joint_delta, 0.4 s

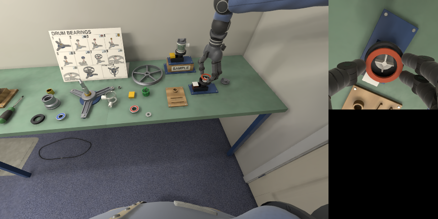R joints 114 37 -120 99 -73 17 -60, 802 -249 107, 0 1 -100, -87 -50 0, 53, tips 0 -38 176, 15 37 179, -15 37 178. Torso joints 593. Base. Camera 133 -6 604, 64 0 -77, 0 -100 0

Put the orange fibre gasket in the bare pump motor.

R495501500502503495502496t500502500i500498500m500499500 B500500500
